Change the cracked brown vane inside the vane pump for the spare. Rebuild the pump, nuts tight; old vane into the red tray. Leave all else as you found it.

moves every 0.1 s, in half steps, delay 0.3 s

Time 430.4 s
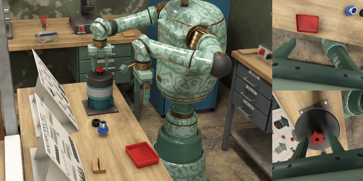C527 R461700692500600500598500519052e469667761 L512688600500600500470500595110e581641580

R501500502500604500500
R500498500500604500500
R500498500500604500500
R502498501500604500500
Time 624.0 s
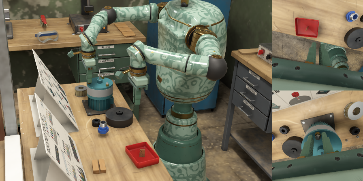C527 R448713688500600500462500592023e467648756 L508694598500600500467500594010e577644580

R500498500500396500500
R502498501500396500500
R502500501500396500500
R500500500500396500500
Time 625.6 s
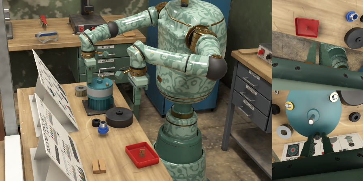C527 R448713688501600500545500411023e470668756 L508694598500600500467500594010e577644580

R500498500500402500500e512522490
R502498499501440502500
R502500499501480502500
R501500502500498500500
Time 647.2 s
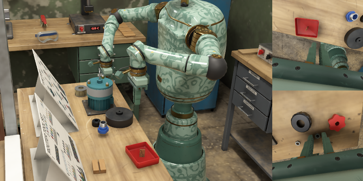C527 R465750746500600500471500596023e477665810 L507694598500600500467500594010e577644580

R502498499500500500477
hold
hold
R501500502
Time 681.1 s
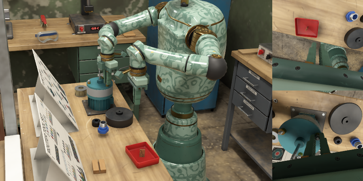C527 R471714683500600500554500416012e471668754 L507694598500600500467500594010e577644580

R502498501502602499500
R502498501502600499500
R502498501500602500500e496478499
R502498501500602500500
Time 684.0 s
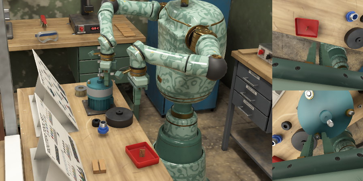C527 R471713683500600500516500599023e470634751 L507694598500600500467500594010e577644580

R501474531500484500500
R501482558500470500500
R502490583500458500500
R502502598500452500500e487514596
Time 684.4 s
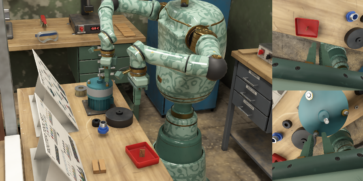C527 R471708685500600500512500599023e470631752 L507694598500600500467500594010e577644580

R503514601502450499500e491526601
R505530599502450499500
R504544595502450499500
R505560584502450499500
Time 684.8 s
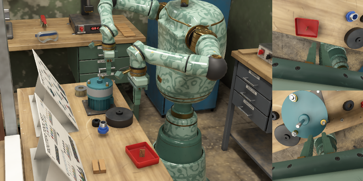C527 R471707703500600499481501598023e467631770 L507694598500600500467500594010e577644580

R504574574500450500500
R503586560500450500500
R503590545502450499500
R502590529502452499500
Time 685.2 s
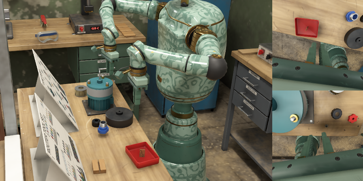C527 R472719722500600499445500583023e467640789 L507694598500600500467500594010e577644580

R501584516500458500500
R500564508498470501500
R501540504498480501500
R501518502
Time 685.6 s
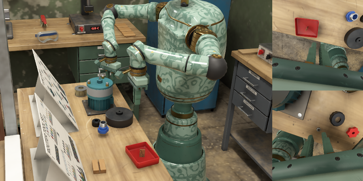C527 R472739731500600500418500558023e470655798 L507694598500600500467500594010e577644580

R500504500501498502500
hold
hold
hold
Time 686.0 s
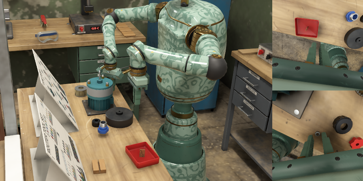C527 R472747732500600500412500547023e471661798 L507694598500600500467500594010e577644580

hold
R500502500
R500508500
R500516500
R502520499
R502516499
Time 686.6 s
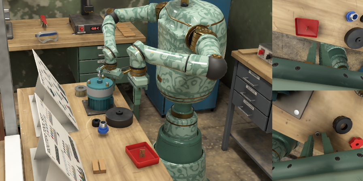C527 R472747732500600500412500547023e471661798 L507694598500600500467500594010e577644580

R501508502
R501504502
hold
hold
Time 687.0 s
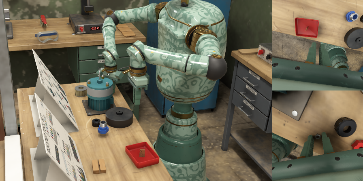C527 R472750732500600500412500547023e471664797 L507694598500600500467500594010e577644580

R500498500500500500477
hold
hold
hold
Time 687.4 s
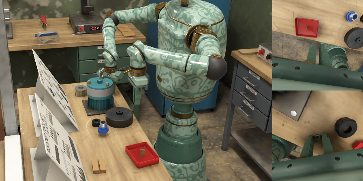C527 R472751732500600500412500547023e471664797 L507694598500600500467500594010e577644580

hold
R500494500
R500488500
R500482500
R502476501
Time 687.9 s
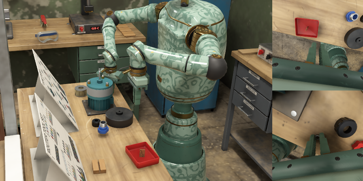C527 R472751732500600500412500547012e471664797 L507694598500600500467500594010e577644580

R502478501
R500486500
hold
R500498500
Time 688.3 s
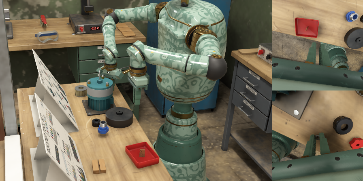C527 R472747732500600500412500547012e471662798 L507694598500600500467500594010e577644580

hold
hold
R500486500500476500500
R499472498500450500500
R499462498500428500500
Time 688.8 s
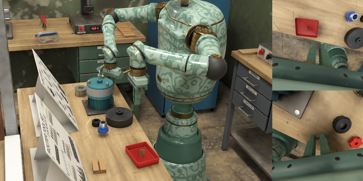C527 R472745732500600500412500547012e471661798 L507694598500600500467500594010e577644580

R501454496500412500500
R498450492500404500500
R497448489500402500500
R495450485502400499500
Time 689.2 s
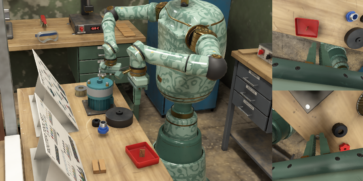C527 R472739732500600500400500505012e470658799 L507694598500600500467500594010e577644580

R495452483502400499500
R494454479500402500500
R492454475500402500500
R491458471500400500500
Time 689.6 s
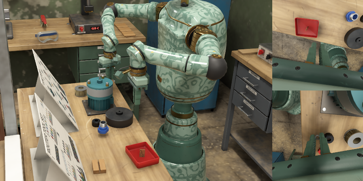C527 R471728729500600500424500435012e470653798 L507694598500600500467500594010e577644580

R491460469500402500500
R490462466500402500500
R489466464500402500500
R490470459500400500500
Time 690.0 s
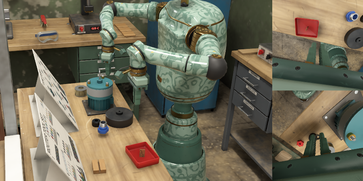C527 R469718723500600500490500400012e468650794 L507694598500600500467500594010e577644580

R487474458500400500500
R487480456498402499500
R487488456498404499500
R490498466498424501500
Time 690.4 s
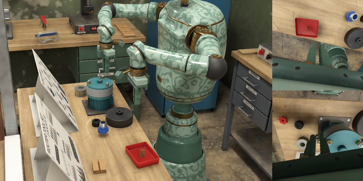C527 R467710714500600501561501421012e467650787 L507694598500600500467500594010e577644580

R493506477501446502500
R497506490501472502500
R501502498
hold
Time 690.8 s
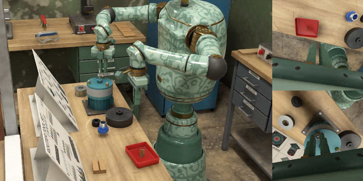C527 R464709706501600500596500474012e466654779 L507694598500600500467500594010e577644580

hold
R501504502
R500508500498500501500
R500512500
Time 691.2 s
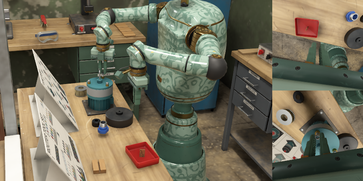C527 R464709705500600500598500481012e466655777 L507694598500600500467500594010e577644580

R502510501
R502506501
hold
hold
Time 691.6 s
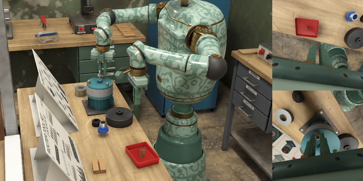C527 R464712705500600500598500481012e466657777 L507694598500600500467500594010e577644580

R500502500
R500504500500506500500
R500504500500542500500
R500504500499582498500
R500504500499600498500
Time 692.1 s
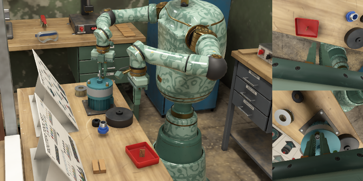C527 R464712705500600500598500481012e466658777 L507694598500600500467500594010e577644580

R501504502502602499500
R501504502502602499500
R501504502500602500500
R502504501500604500500
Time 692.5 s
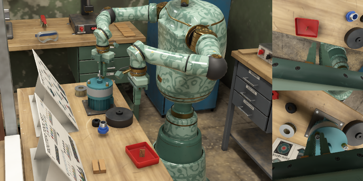C527 R464712705500600499577500436012e466654777 L508694598500600500467500594010e577644580

R502504501502604499500
R502504501502602499500
R502504501500602500500
R502504501500602500500
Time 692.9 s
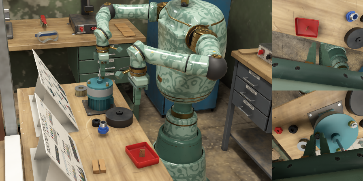C527 R464712705500600499509499400012e466648777 L508694598500600500467500594010e577644580

R502504501502602499500
R501504502501602498500
R501504502500602500500
R501504502500604500500
